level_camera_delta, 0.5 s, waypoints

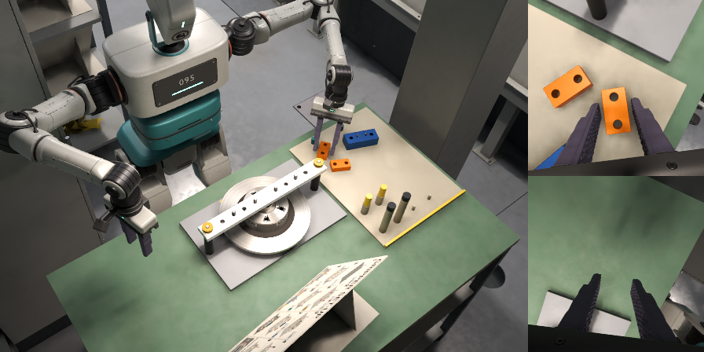R -267 1201 707, 0 100 0, -77 0 64, 45. L 244 1387 1189, -10 94 -33, -96 0 29, 45. Base. Camera 1414, 3 79 61, 100 -3 0

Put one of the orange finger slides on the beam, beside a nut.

L500493500500501500478 B500500500
